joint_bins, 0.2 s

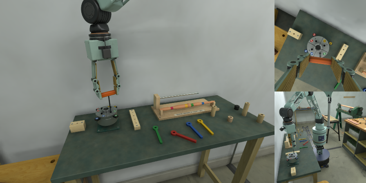R joints 37 38 81 0 62 34, 726 -521 1070, 0 0 -100, -94 -34 0, 73. Torso joints 75. Base. Camera 699 93 1325, -17 -90 -40, -98 21 -4

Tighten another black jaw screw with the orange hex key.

128 128 128 128 128 192 92 128 128 128 128
